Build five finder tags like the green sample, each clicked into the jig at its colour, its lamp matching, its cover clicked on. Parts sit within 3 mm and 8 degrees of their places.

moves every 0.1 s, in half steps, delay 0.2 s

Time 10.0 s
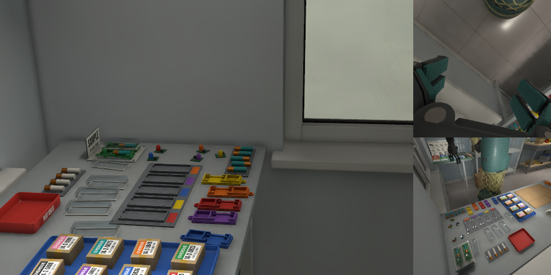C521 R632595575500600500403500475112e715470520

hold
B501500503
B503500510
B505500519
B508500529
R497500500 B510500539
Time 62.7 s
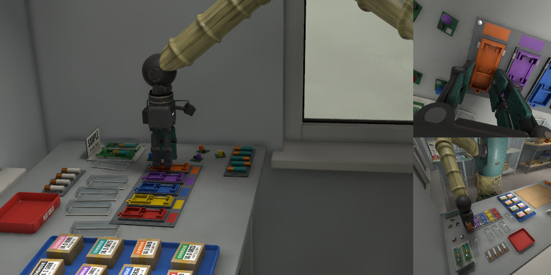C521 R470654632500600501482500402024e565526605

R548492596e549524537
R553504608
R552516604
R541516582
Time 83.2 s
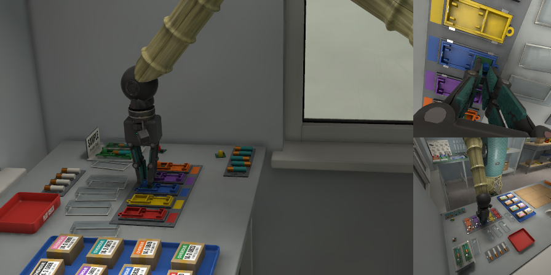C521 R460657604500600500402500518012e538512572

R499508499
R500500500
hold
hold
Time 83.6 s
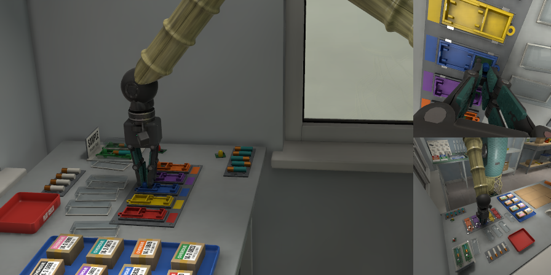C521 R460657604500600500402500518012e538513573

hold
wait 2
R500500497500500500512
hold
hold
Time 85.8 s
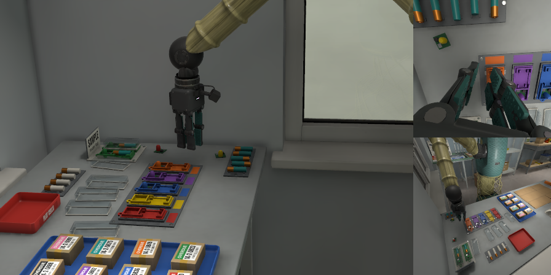C521 R490647639500600500466500406024e585519611

R529532533500458500500
R513524515501482499500
R503510503501494499500
hold
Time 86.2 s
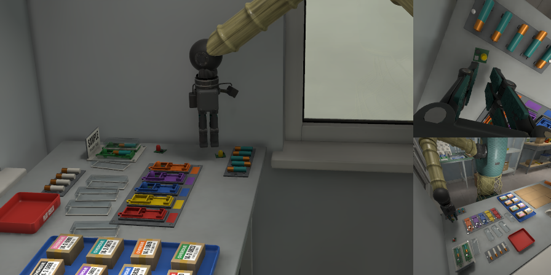C521 R500654650500600499508499400024e592527617

hold
hold
R503506497
R506510498
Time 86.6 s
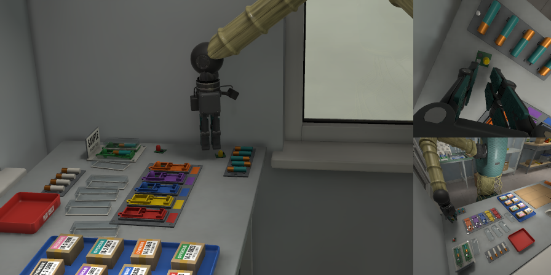C521 R500655651501600500509500400024e592527617

R507516499
R506518500
R504516499
R501510499
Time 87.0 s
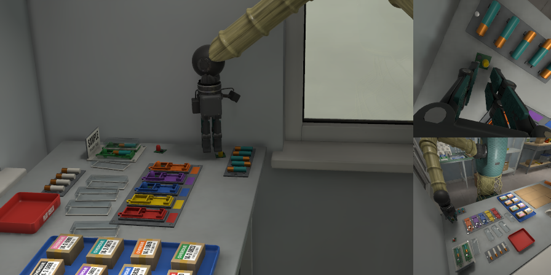C521 R501657650501600500509500400024e592528617

R501504499
R500500500501500501476
hold
hold
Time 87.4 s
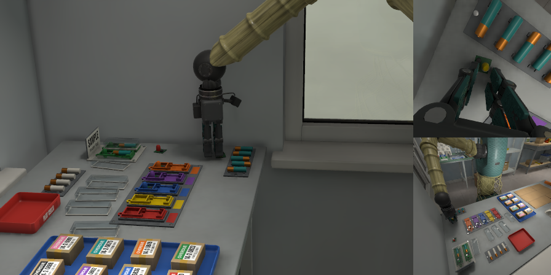C521 R501660651500600500509500400023e591529618

hold
R500496497
R500480497
R499460499500502500500
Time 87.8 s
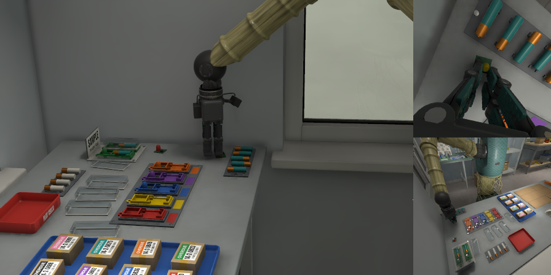C521 R501660650500600500509500400012e591529618

R498440494500506500500e516474494
R491432484500512500500e513466488
R474450459499532499500e480460475
R453476432499554499500e443456460
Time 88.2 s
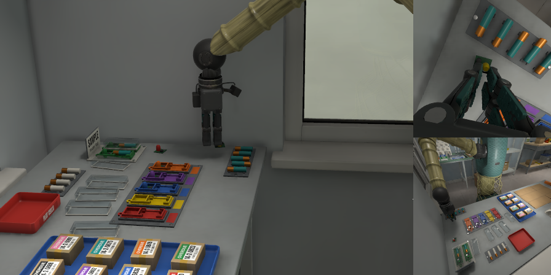C521 R500648649499600500504500400012e595523616

R436492410501572499500e417452446
R431496398500582500500
R429498397500586500500
R428500395499588501500
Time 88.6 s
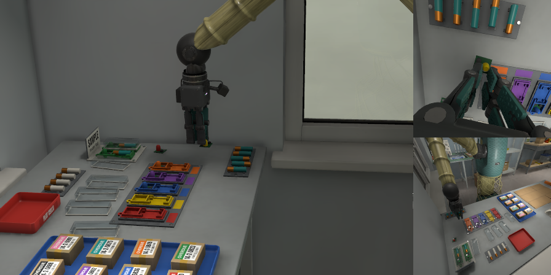C521 R488645631500600500455500411012e578512604

R428502395500586500500e403466412
R428498395500586500500e406474410
R428498395499588501500
R431504398499586501500
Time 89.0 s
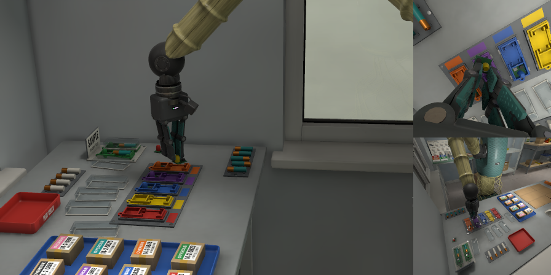C521 R470645606500600500406500466012e556505584

R441520413500572500500
R452534431500558500500
R471538459499536501500
R488530484499516501500
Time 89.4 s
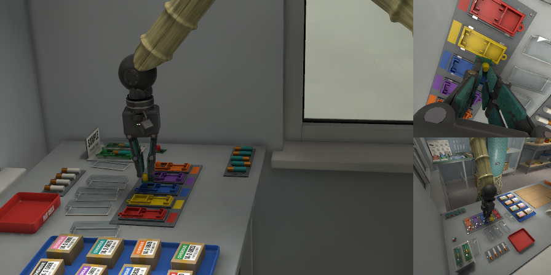C521 R458650588501600500401501516012e538504564

R500514497
R500504500
hold
R500498500
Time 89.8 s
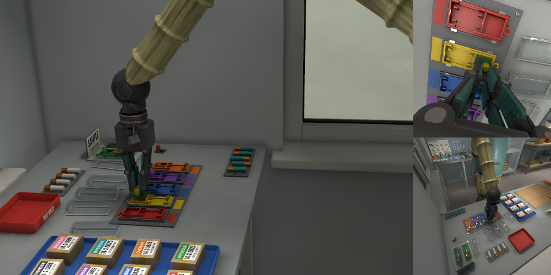C521 R457653587500600500402500519012e534507562

hold
hold
hold
R503498500
hold
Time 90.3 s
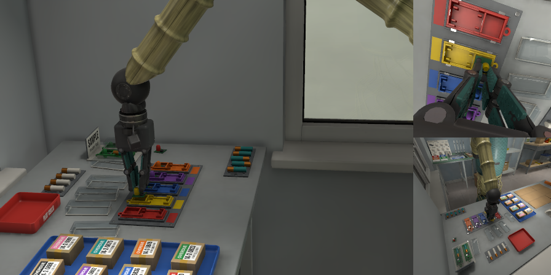C521 R457653587500600500402500519012e535507562

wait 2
R499500499
R499504499e500504503
R499508499503500500500e497506503
R500510500e496506501
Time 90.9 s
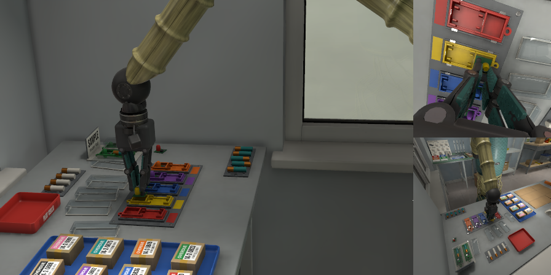C521 R457653587500600500402500519012e535507562

R500508500500500500500e494506500
R500508500e496506501
R499510499
R499510499
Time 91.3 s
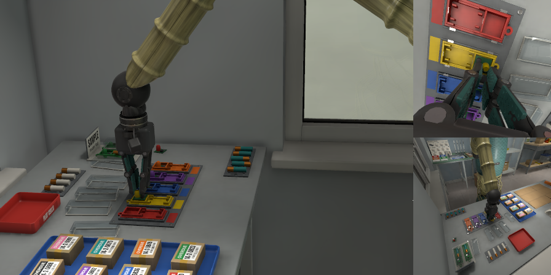C521 R457655587500600500402500519012e534508563

R500508500
R501508499
R501508499
R500500500
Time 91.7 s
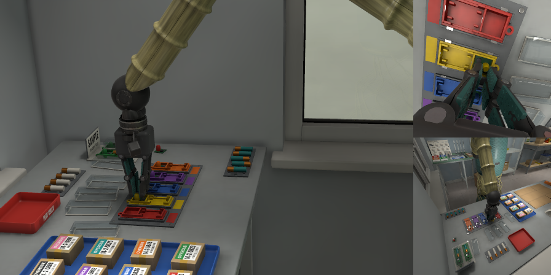C521 R457657587500600500402500519012e533509563

hold
hold
hold
hold
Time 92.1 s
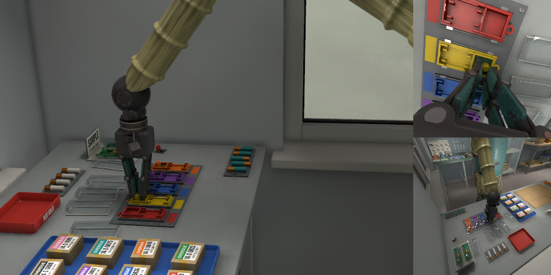C521 R457657587500600500402500519012e533509563

hold
R501500499500500500512
hold
hold
hold
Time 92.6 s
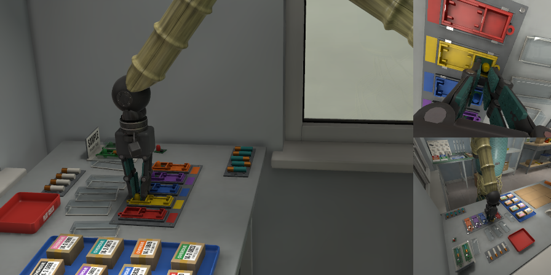C521 R457657587500600500402500519023e533509563

R499494499
R500480500
R501464504500502500500
R503452519500510500500
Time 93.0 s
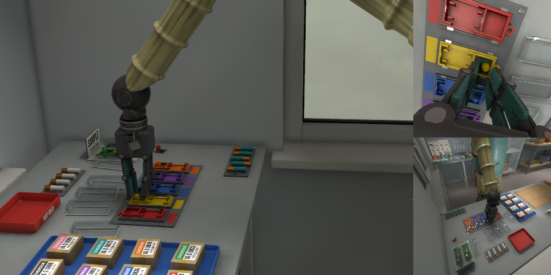C521 R457654587500600500402500519024e534508562

R508454542500520500500
R511474573500534500500
R514492600500546500500e509516532
R515500613500552500500e508526539
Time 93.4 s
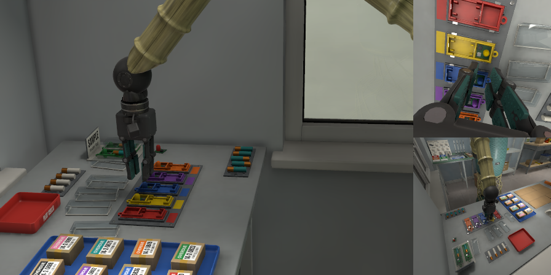C521 R459647599500600500408500538024e538504564

R517500619500554500500e505530536
R519500617501556499500e501534534
R517498616503556500500
R517500616501554501500
